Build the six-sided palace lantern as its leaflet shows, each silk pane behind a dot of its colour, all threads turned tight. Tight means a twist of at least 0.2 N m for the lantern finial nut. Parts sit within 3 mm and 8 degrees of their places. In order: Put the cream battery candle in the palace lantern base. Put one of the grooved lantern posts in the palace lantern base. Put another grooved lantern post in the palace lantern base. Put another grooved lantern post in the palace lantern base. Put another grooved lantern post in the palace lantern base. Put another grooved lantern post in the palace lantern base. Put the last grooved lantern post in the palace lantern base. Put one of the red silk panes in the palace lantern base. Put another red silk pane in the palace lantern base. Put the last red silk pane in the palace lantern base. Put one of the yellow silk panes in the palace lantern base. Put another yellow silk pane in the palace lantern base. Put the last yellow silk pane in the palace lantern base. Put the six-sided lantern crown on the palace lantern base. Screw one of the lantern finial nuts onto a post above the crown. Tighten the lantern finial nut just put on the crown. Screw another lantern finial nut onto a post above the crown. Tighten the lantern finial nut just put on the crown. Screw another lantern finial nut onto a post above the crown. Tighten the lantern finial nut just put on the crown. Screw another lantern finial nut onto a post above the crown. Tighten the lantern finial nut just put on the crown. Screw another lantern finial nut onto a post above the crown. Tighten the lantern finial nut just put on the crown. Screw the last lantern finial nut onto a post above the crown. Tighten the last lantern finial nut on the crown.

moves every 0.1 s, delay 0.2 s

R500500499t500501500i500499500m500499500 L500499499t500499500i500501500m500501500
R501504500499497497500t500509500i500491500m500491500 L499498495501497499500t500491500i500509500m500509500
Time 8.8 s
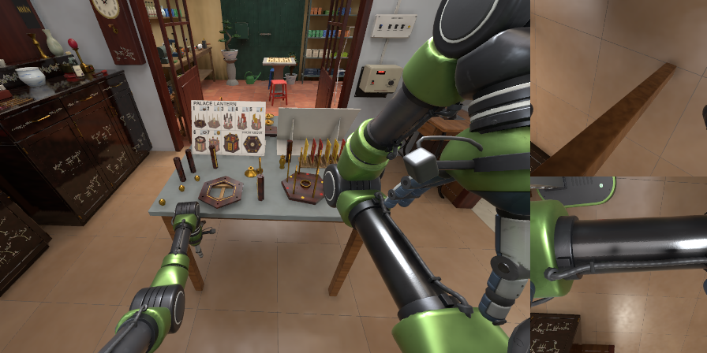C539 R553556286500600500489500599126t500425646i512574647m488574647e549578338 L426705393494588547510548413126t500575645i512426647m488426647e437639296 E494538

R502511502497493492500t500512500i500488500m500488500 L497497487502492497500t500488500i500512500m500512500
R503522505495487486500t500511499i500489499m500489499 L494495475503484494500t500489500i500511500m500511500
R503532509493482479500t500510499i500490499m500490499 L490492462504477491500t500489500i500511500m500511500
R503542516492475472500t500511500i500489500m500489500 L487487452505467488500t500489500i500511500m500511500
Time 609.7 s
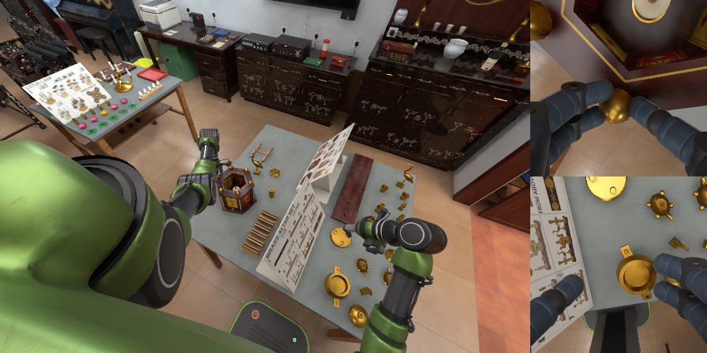C553 R579669309510599514584500445053t500464645i512535646m488534646e559658224 L441710407504599514478515403013t500516644i512487646m488483646e451631333 E528553

L498504501500542501500
L498504501500534501500
L499504501501532501500
L499504501501531501500
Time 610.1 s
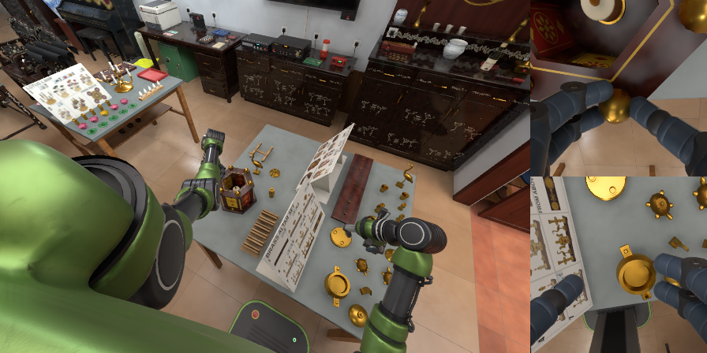C553 R579669310510599514584500445053t500464645i512535646m488534646e559658225 L440710408511599509427514433013t500515644i512487646m488483646e453634330 E528553

L499504501501531501500
L499504501501531500500
L499504501501531500500
L500504501501531500500
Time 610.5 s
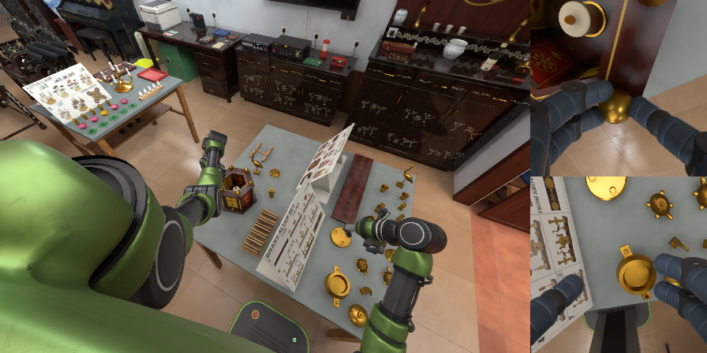C553 R579669310510599514584500445053t500464645i512535646m488534646e559658225 L440710408513599505410514460013t500515644i512487646m488483646e454637327 E528553

L500504502501531501500t500472485
L500504502501531501500
L500503502501529501500
L500501501501520500500
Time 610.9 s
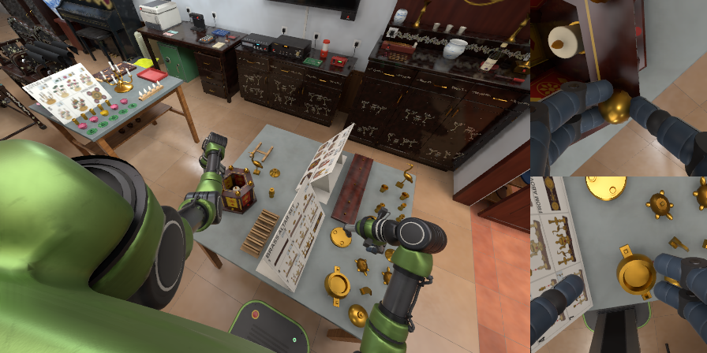C553 R579669310510599514584500445053t500464645i512535646m488534646e559658225 L440710408514599501401514496013t500515644i512487646m488483646e454640323 E528553

L501499501
L501498500
L501498500501501500500
hold
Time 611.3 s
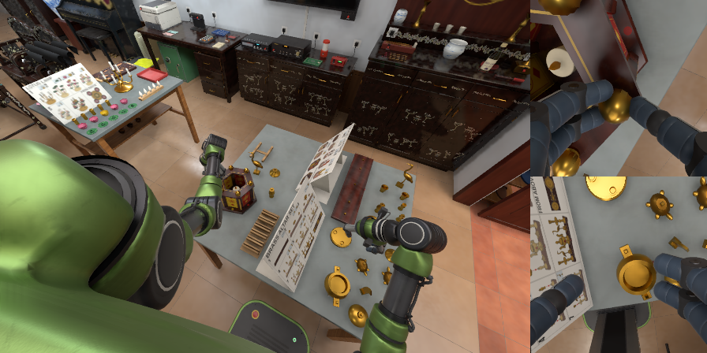C553 R579669310510599514584500445053t500464645i512535646m488534646e559658224 L440710408513599497403514522013t500515644i512487646m488483646e454642321 E528553

hold
hold
L501502501501510500500
L501504502501521500500
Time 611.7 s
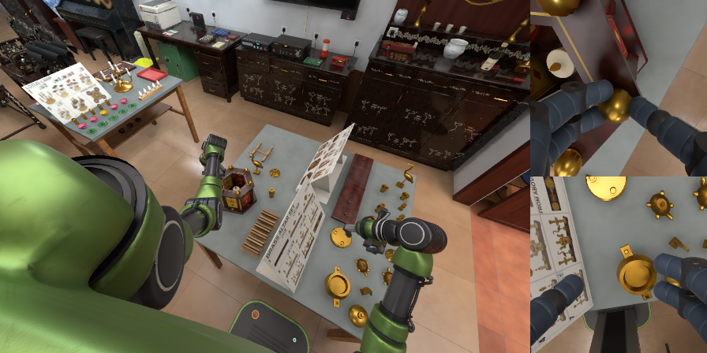C553 R579669309510599514584500445053t500464645i512535646m488534646e559658224 L440710408513599497404514523013t500515644i512487646m488483646e454642319 E528553

L501504503501530500500
L501504503501532500500
L501504503501532500500
L501504502501532500500
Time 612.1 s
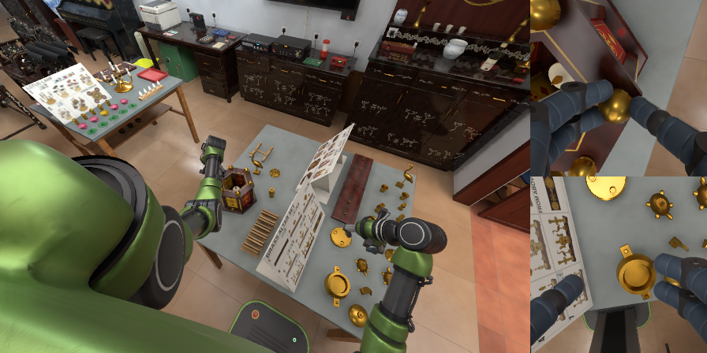C553 R579669310510599514584500445053t500464645i512535646m488534646e559658225 L440710409512599493415514550013t500515644i512487646m488483646e454643319 E528553

L501504502501533500500t500473486i500522489m500526487
L502503502501531500500
L502501502501522500500
L501498501
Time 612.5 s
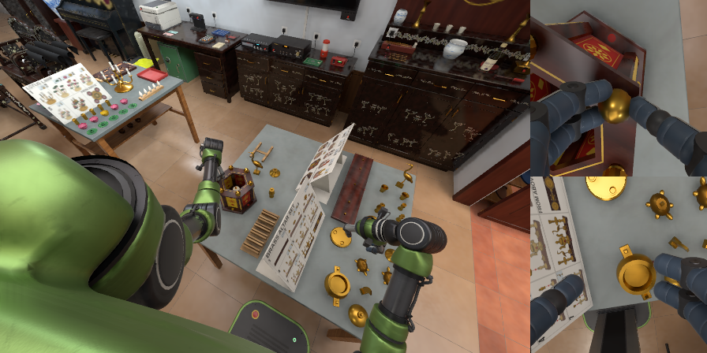C553 R579669310510599514584500445053t500464645i512535646m488534646e559658225 L440710409509599489436514576013t500515644i512487646m488483646e453644317 E528553

hold
hold
hold
L501498500
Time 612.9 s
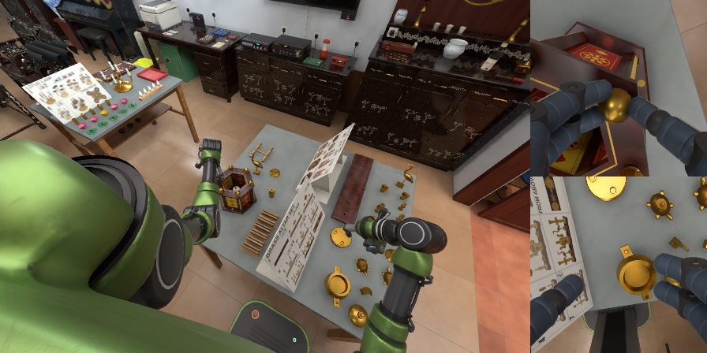C553 R579669310510599514584500445053t500464645i512535646m488534646e559658224 L440710409507599488448514584013t500515644i512486646m488483646e453645315 E528553

hold
L501499500501502499500
L501500501501508499500
L502501501501515499500
L502502501501519499500
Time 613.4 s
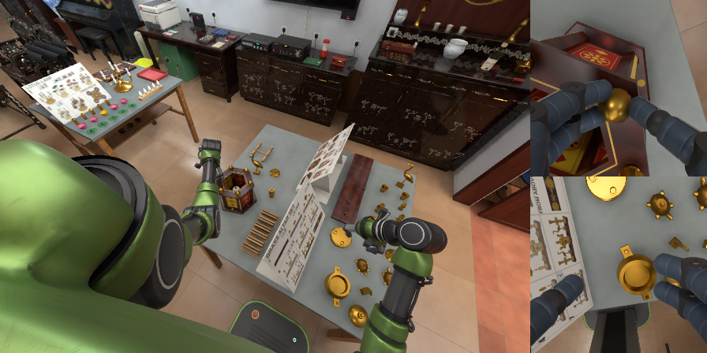C553 R579669309510599514584500445053t500464645i512535646m488534646e559658224 L440710409507599488449514585013t500515644i512487646m488483646e453645314 E528553

L502503501501520500500
L502500501501515500500
L501498500
L501497500
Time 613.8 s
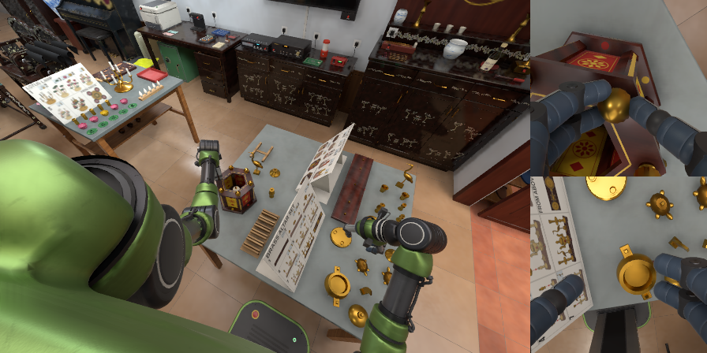C553 R579669310510599514584500445053t500464645i512535646m488534646e559658224 L440710410504599487469513594013t500515644i512486646m488484646e452646315 E528553

L500500500500499500500
hold
hold
hold
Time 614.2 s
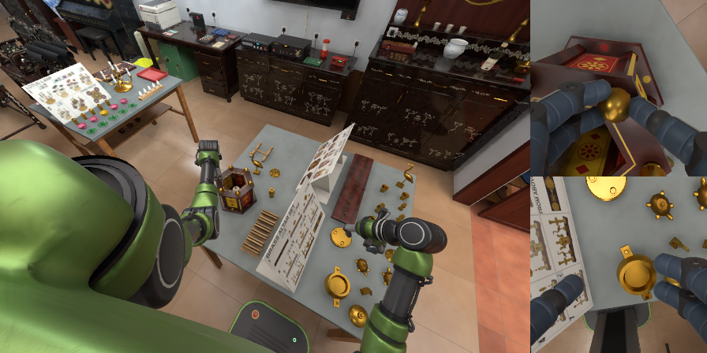C553 R579669310510599514584500445053t500464645i512535646m488534646e559658224 L440710409504599487470514594013t500515644i512486646m488483646e452646314 E528553

hold
Lt500485494i500514495m500515495
Lt500499500i500502500m500502500
L500499499t500501500i500499500m500499500
Lt500502500i500498500m500498500
Lt500503499i500497499m500497499
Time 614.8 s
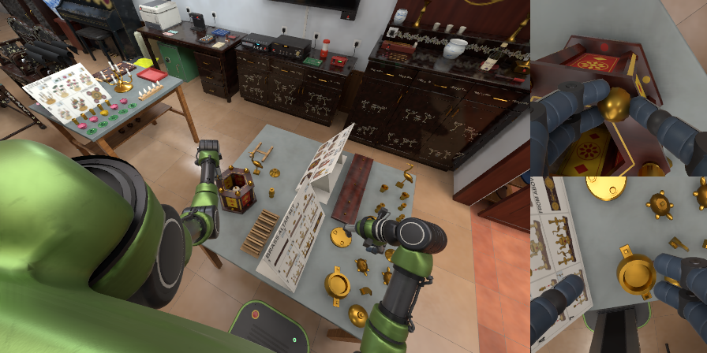C553 R579669310510599514584500445053t500464645i512535646m488534646e559658224 L440710409504599487470514594016t500516645i512484647m488482647e452645314 E528553

Lt500507500i500492499m500494499
L501499499t500516501i500482500m500485500
Li500484500m500486500
Li500491500m500492500
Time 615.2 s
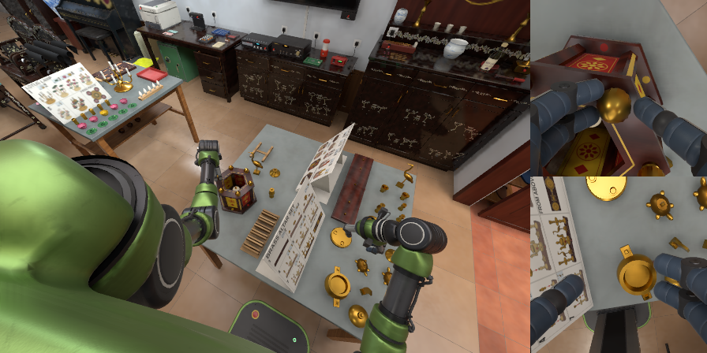C553 R579669309510599514584500445053t500464645i512535646m488534646e559658224 L440710409504599487470514594027t500522644i512479646m488477646e452646314 E528553

Li500498500m500498500
L500498499m500501500
hold
L500492499
L500483498
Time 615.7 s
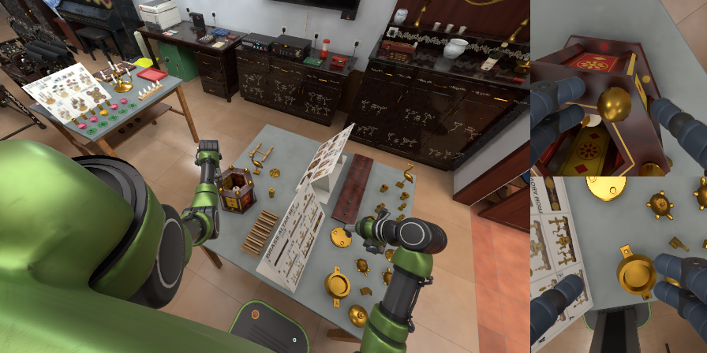C553 R579669309510599514584500445053t500464645i512535646m488534646e559658224 L440710409504599487470514594050t500534645i512467646m488467646e452646314 E528553

L500473497500497499500
L499466494501492497500
L497464490501482492500
L495469484502470487500
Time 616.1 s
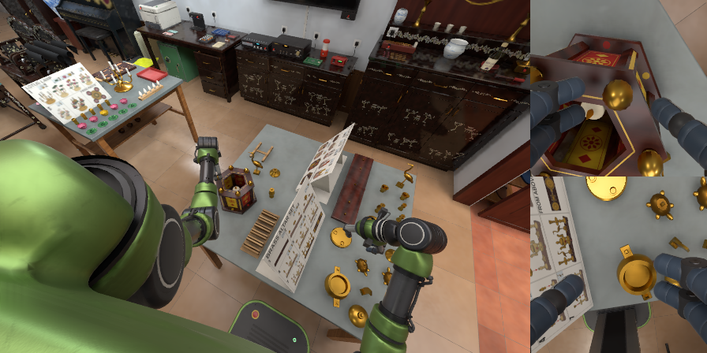C553 R579669309510599514584500445053t500464645i512535646m488534646e559658224 L440703409506599488467514593050t500534645i512467646m488467646e452646313 E528553

L493476478503458482500
L493482473503449479500
L494485470503444477500
L496489469502442476500
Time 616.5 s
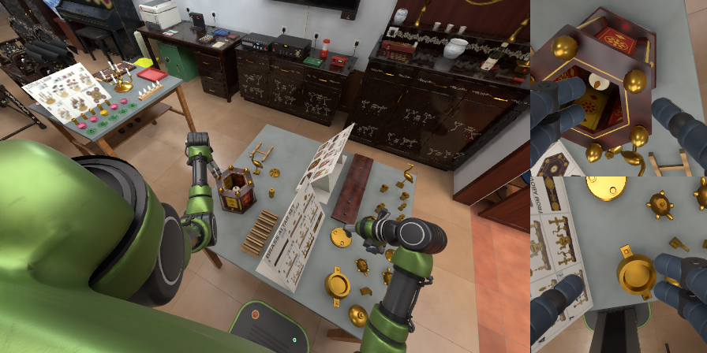C553 R579669309510599514584500445053t500464645i512535646m488534646e559658224 L439694404524597496438518576050t500534645i512467646m488467646e450648309 E528553

L498492467501442475500
L499494467500442475500
L500495466499442475500
L500496466498442475500
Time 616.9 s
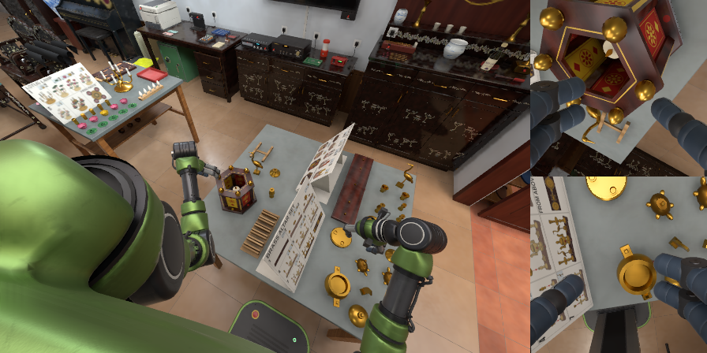C553 R579669309510599514584500445053t500464645i512535646m488534646e559658224 L438690394545586524411540522050t500534645i512467646m488467646e450653297 E528553

L501497466497442475500
L502497466496442475500
L502497466495442475500
L502497466494443475500
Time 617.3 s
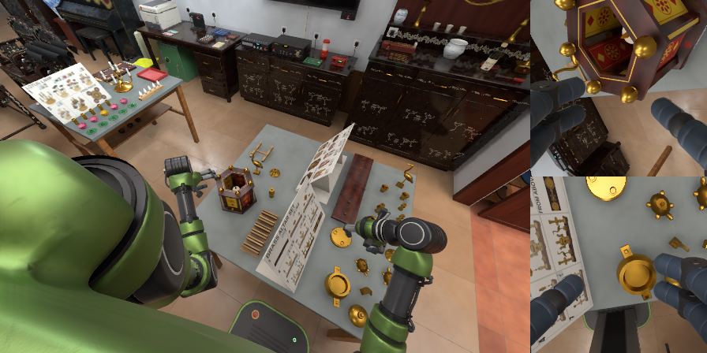C553 R579669310510599514584500445053t500464645i512535646m488534646e559658224 L438689382538572557439567457050t500534645i512467646m488467646e454658278 E528553

L502497466494443474500
L502497466493443474500
L502496466493443473500
L501495467491443473500
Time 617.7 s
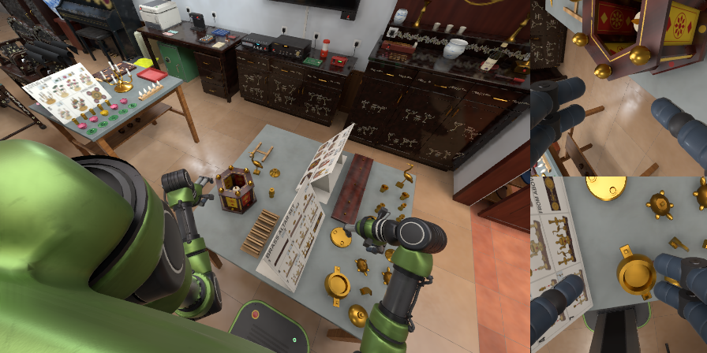C553 R579669310510599514584500445053t500464645i512535646m488534646e559658224 L438688372517568571494573431050t500534645i512467646m488467646e457659268 E528553

L501494467490444473500
L500493468489444473500
L500492468488444472500
L500491468486444472500
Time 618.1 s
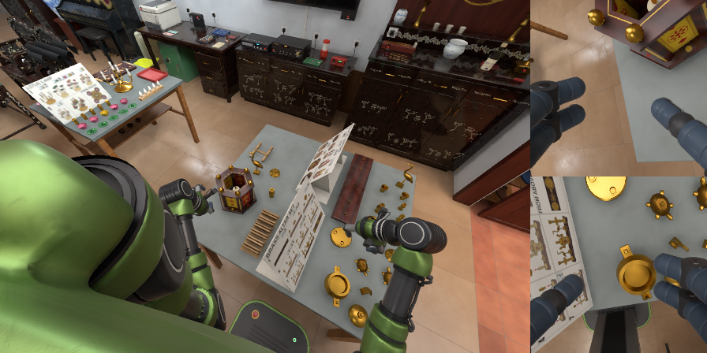C553 R579669310510599514584500445053t500464645i512535646m488534646e559658224 L438686360489576564568553449050t500534645i512467646m488467646e462658255 E528553

L499491468485446473500
L498492469484448474500
L497493472485453476500
L498493477486460479500
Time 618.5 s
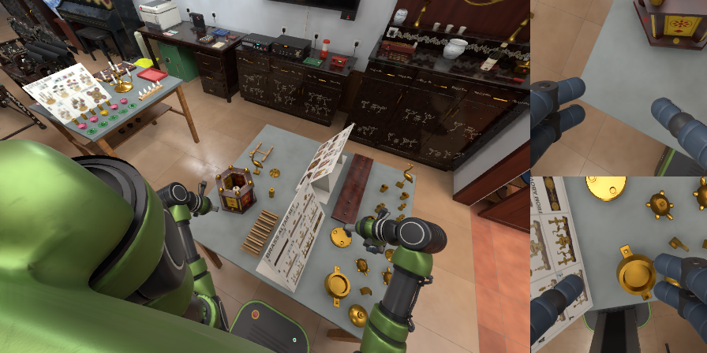C553 R579669310510599514584500445053t500464645i512535646m488534646e559658224 L437684350481589542597524493050t500534645i512467646m488467646e463658253 E528553

L499494482489468484500
L500495487492477488500
L500497491495485492500
hold
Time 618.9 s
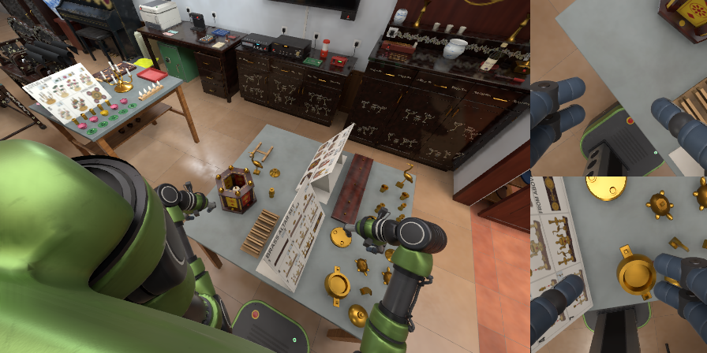C553 R579669310510599514584500445053t500464645i512535646m488534646e559658224 L437682341490598519592502539050t500534645i512467646m488467646e465658253 E528553

L499499497
hold
hold
hold
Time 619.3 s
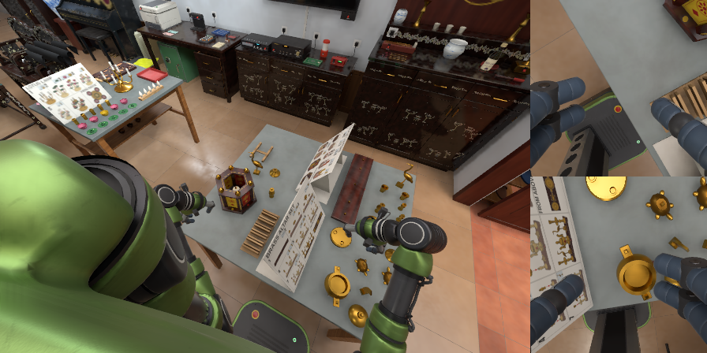C553 R579669310510599514584500445053t500464645i512535646m488534646e559658224 L437681340493598516589499545050t500534645i512467646m488467646e465658253 E528553

hold
hold
L500500499
hold
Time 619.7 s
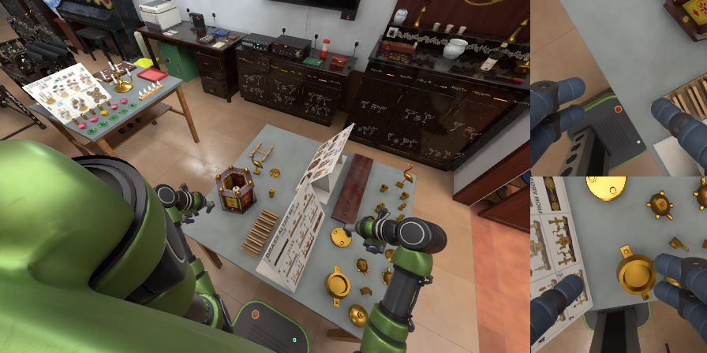C553 R579669310510599514584500445053t500464645i512535646m488534646e559658224 L437681340492598516589500545050t500534645i512467646m488467646e465658253 E528553

hold
L499500499
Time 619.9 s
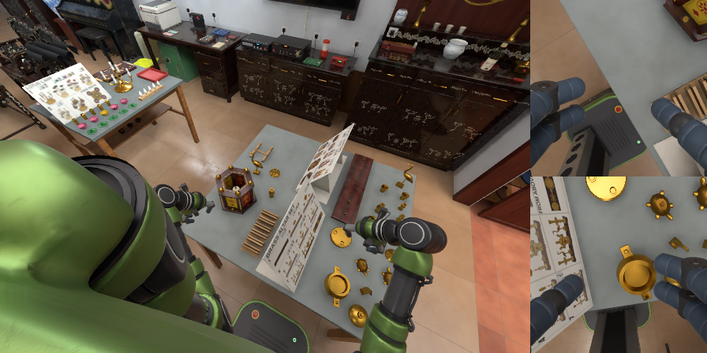C553 R579669310510599514584500445053t500464645i512535646m488534646e559658224 L437681340492598516589500545050t500534645i512467646m488467646e465658253 E528553

done
